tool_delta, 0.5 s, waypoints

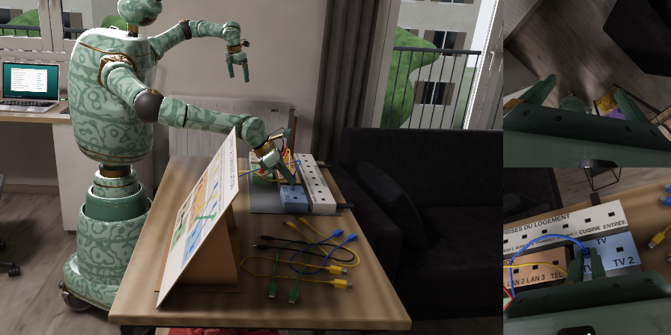R 152 513 1248, 66 75 2, 3 0 -100, 14. L -39 345 2061, 20 97 16, 60 1 -80, 110. Base. Camera 582, 2 36 93, 100 -6 0

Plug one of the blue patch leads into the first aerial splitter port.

R494501508500500500487 L500500500 B500500500
